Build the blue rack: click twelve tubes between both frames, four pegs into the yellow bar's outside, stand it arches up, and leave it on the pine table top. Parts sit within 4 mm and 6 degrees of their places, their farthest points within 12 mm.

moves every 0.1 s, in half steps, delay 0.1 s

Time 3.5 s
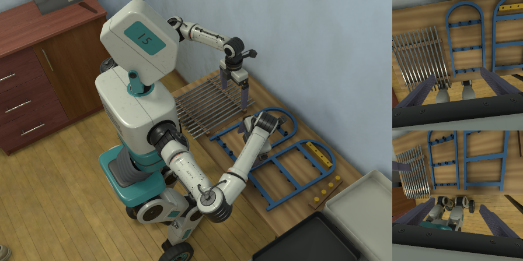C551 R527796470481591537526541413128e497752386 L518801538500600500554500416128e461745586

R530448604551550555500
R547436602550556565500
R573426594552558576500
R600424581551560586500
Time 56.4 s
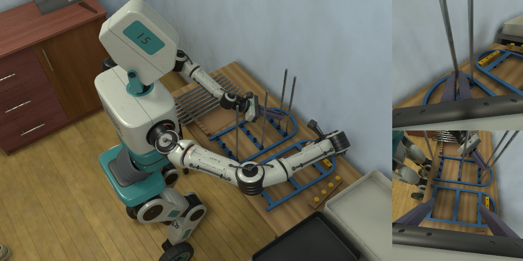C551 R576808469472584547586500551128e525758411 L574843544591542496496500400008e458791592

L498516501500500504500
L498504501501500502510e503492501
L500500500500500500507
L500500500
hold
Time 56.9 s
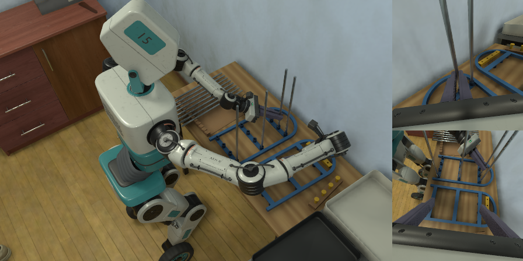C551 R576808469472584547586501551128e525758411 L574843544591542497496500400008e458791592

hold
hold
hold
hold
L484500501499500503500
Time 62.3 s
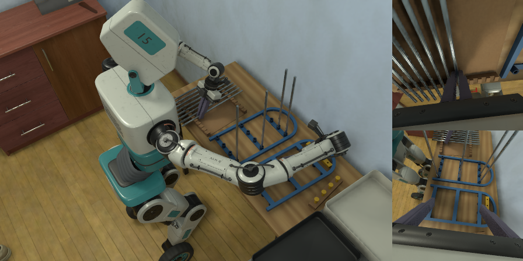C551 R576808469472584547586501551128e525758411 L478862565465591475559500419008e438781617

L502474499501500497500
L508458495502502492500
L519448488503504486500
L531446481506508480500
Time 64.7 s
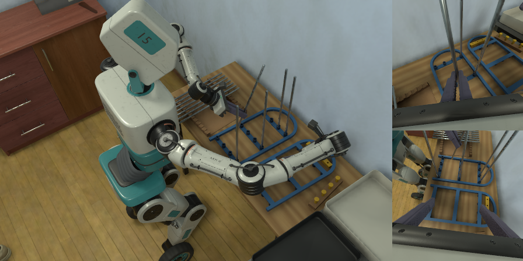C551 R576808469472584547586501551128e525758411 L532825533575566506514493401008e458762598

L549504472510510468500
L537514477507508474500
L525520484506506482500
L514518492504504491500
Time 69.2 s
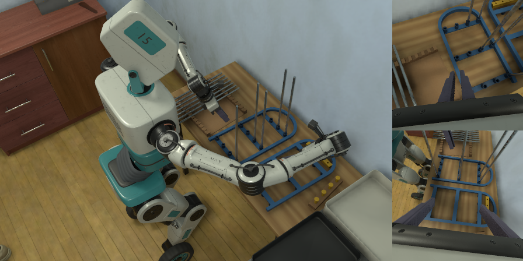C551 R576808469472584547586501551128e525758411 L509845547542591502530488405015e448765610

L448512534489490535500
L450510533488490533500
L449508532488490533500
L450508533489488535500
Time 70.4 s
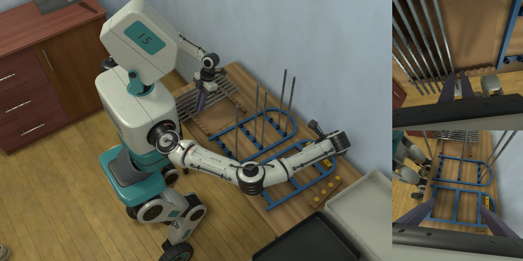C551 R576808469472584547586501551128e525758411 L476851569471593477557498418015e433770621

L488514507498498508500
hold
L501504502
hold
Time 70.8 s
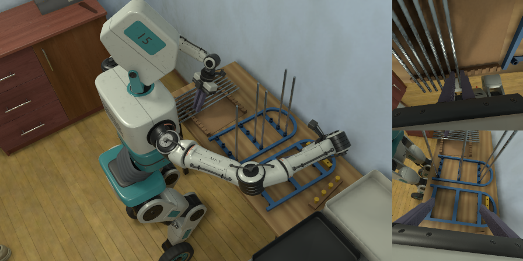C551 R576808469472584547586501551128e525758411 L474853570466591475559500419015e433772621

L500500500
L500500500
L500508500
L500520500
L500530500
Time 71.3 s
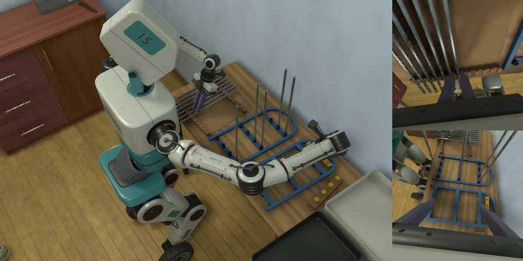C551 R576808469472584547586501551128e525758411 L474854570466591475559500419015e433772621

L501536502
L501530502
L500520500e507504496
L500508500500500500500
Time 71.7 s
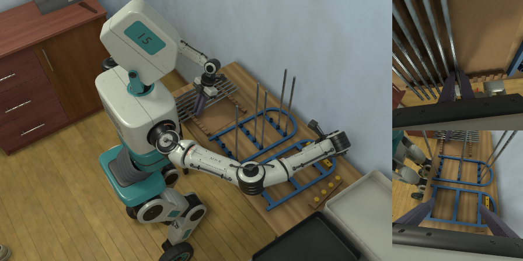C551 R576808469472584547586501551128e525758411 L474861570466591475559500419015e434776620

hold
L500500500
L500500500500500500485
hold
hold
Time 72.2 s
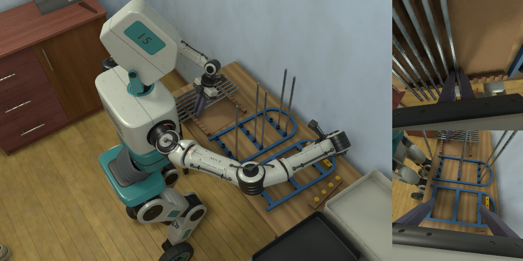C551 R576808469472584547586501551128e525758411 L474862570466591475559500419015e434776620

hold
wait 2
L500488500
L501474497
L505462492499504494500
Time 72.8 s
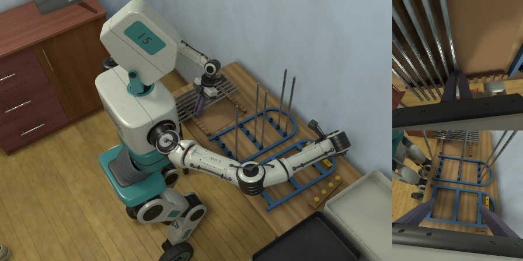C551 R576808469472584547586501551128e525758411 L474861570466591475559500419008e434775620

L510454486497510488500
L515454479497514480500
L520460471497518476500
L524466466495518473500
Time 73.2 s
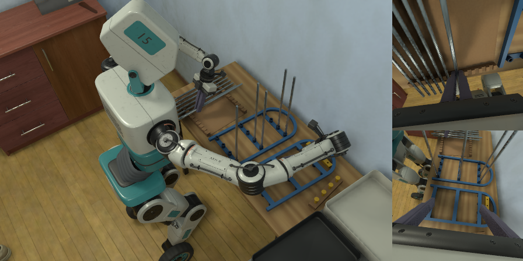C551 R576808469472584547586501551128e525758411 L476851567473593476553494415008e432771622

L523468465494520471500
L523470465494520471500e492484505
L525472465495520470500
L524476466495520470500
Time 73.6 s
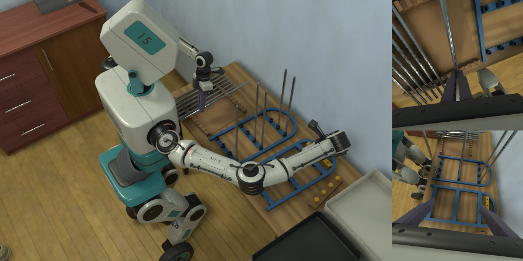C551 R576808469472584547586501551128e525758411 L481844560490596475536480409008e430768623

L523478465495520473500
L524478464495520473500
L524480464495520470500
L524482464495520470500
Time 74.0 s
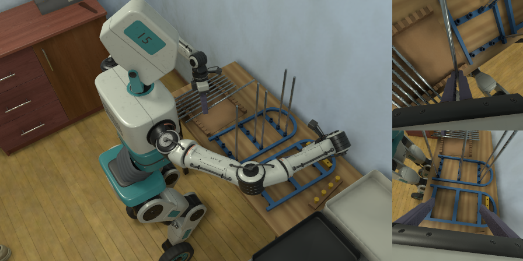C551 R576808469472584547586501551128e525758411 L487839552507596472516472406008e429767623

L523484462495520470500
L523484462495520470500e498502501
L524482464496520472500
L524482464496520472500
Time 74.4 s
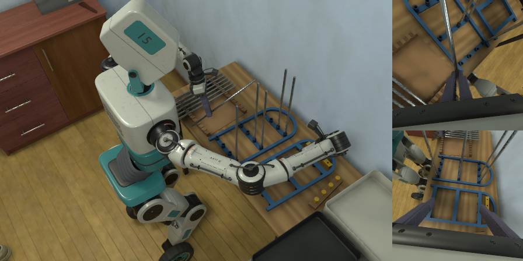C551 R576808469472584547586501551128e525758411 L492835544525591467494467406008e428768624

L523484462495520470500
L522482460495520470500
L522482460495520470500
L522482460496520472500
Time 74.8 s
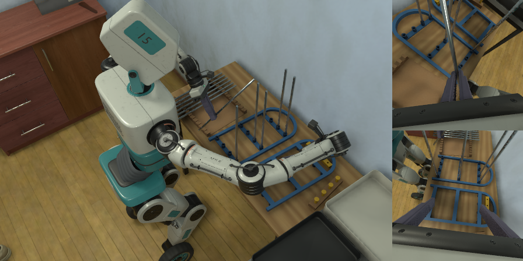C551 R576808469472584547586501551128e525758411 L497831535538583460472469409008e428770624

L524482459496520472500
L524484459495520470500
L524486459495520470500e505516497
L524488459495520470500
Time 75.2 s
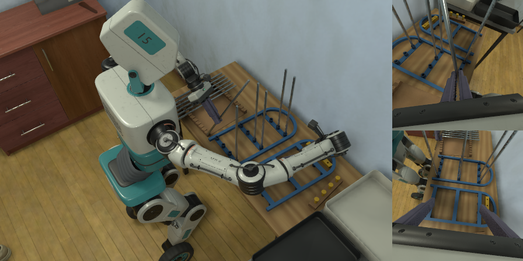C551 R576808469472584547586501551128e525758411 L503827526549572450452475416008e429774623

L526488458495520470500
L523492457496520472500
L523496457496520472500
L525502461496520472500
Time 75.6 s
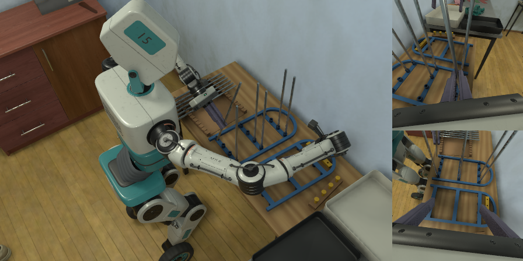C551 R576808469472584547586501551128e525758411 L508825517555558440435485426008e432779621

L523506462495520473500
L519514469495516477500
L511520479497510483500
L505518490499506491500
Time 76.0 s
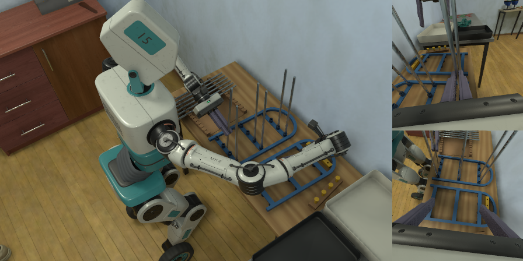C551 R576808469472584547586501551128e525758411 L513827508556545430423497436008e435786618

L502514496
hold
L500502500
hold
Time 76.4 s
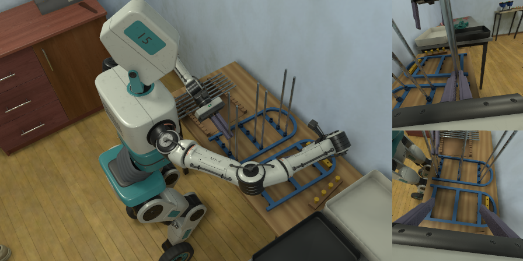C551 R576808469472584547586501551128e525758411 L514830507556542429421500439008e435789617

hold
L500506500
L500514500
L500522500
L500528500
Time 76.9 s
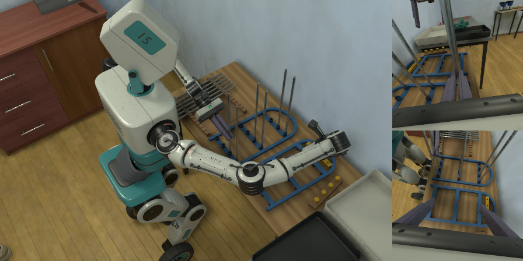C551 R576808469472584547586501551128e525758411 L514832507556542429421500439008e435790616

L498532501501500502500
L498532501
L498528504502498503500
L499526506503498505500
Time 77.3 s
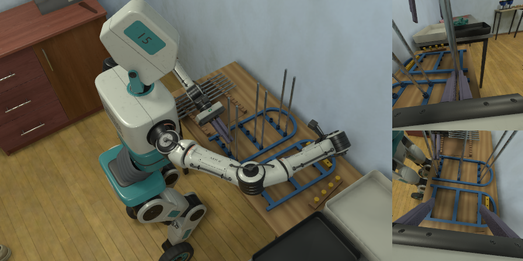C551 R576808469472584547586501551128e525758411 L514837507556542428421500439008e434793615

L499526506
hold
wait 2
L499514503502500503500
L500502500500500500510
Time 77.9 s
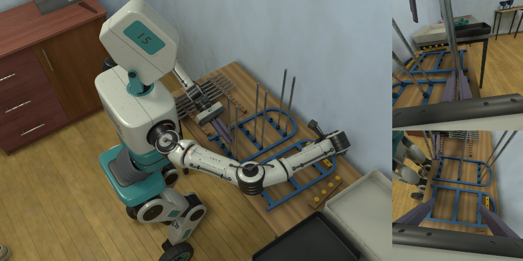C551 R576808469472584547586500551128e525758411 L514837507556542428421500439008e434794615

L500500500500500500507
hold
hold
hold
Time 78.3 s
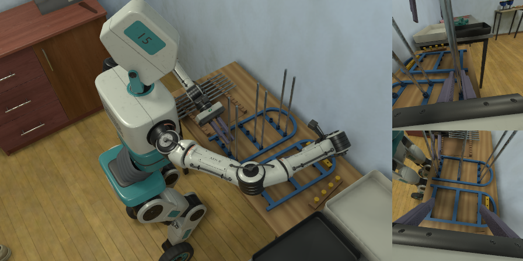C551 R576808469472584547586501551128e525758411 L514837507556542428421500439018e434794615

hold
hold
hold
L493500511
L483500525501498502500
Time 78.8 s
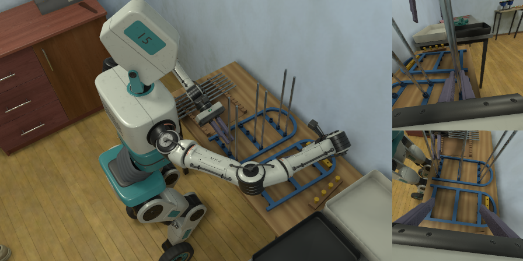C551 R576808469472584547586501551128e525758411 L513837507556542428421500439015e434794615

L474502537501494509500
L472506546502490515500
L475510546504484521500
L477512543505480527500
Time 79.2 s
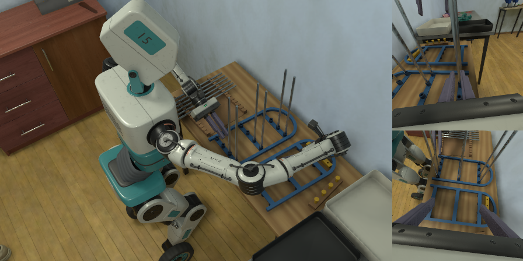C551 R576808469472584547586501551128e525758411 L508838516556548432425494434015e427790620

L478510540505480530500
L480510540505480530500e495472510
L480512540505478530500e497468511
L479512542505478530500e496470509
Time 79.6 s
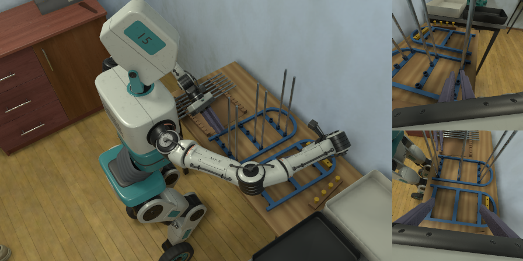C551 R576808469472584547586501551128e525758411 L503841525554562443440481423015e424787623

L478510540505480530500e499474506
L478510540503480531500
L478510540505480530500
L478510540506478532500
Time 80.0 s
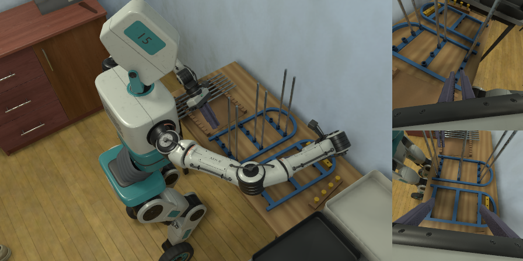C551 R576808469472584547586501551128e525758411 L498843534546576453459472413015e423781625

L477510538506478532500
L477510538505480530500
L475510539505480530500
L476508541505478530500
